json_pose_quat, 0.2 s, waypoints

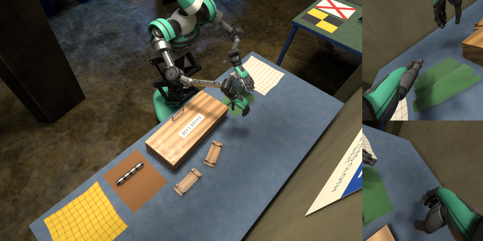R 700 -182 965, 0 0 -100, 87 50 0, 46, tips 15 17 125, 21 77 125, 4 78 126, -12 78 122, -27 80 109. L 548 38 901, 10 -13 -99, -99 5 -11, 30, tips 57 -103 75, 27 -144 97, 4 -154 102, -18 -145 97, -40 -123 85. Base. Camera 1041 -1036 2069, -39 41 -82, 70 71 2
{"right": {"position": [0.700, -0.182, 0.965], "rotation": [0.002, 0.499, 0.867, 0.001], "gripper": 0.046, "thumb": [0.015, 0.017, 0.125], "index": [0.021, 0.077, 0.125], "middle": [0.004, 0.078, 0.126], "ring": [-0.012, 0.078, 0.122], "little": [-0.027, 0.080, 0.109]}, "left": {"position": [0.548, 0.038, 0.901], "rotation": [0.008, 0.683, -0.726, 0.081], "gripper": 0.030, "thumb": [0.057, -0.103, 0.075], "index": [0.027, -0.144, 0.097], "middle": [0.004, -0.154, 0.102], "ring": [-0.018, -0.145, 0.097], "little": [-0.040, -0.123, 0.085]}, "base": [0.000, 0.000, 0.000]}

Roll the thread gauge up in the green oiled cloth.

{"right": {"thumb": [0.015, 0.016, 0.125]}, "left": {"position": [0.538, 0.025, 0.887], "rotation": [0.001, 0.683, -0.725, 0.086], "gripper": 0.031, "thumb": [0.055, -0.104, 0.075], "index": [0.026, -0.143, 0.097], "middle": [0.004, -0.153, 0.103]}, "base": [0.000, 0.001, 0.000]}
